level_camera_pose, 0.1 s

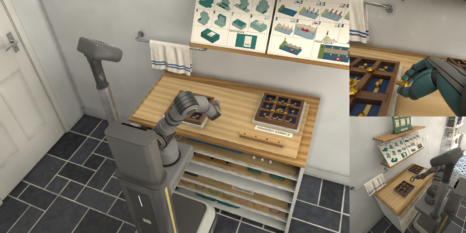R 68 1255 1382, -38 79 49, 67 -13 73, 15, tips 13 25 104, 18 51 105, 3 53 105. Base. Camera 1341, -7 68 73, 99 11 0
R517814596462579549567487573015t500500500i500500500m500500500 B500500500

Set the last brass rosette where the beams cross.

R513812602473590533568494573001t501505499i500497499m500499499
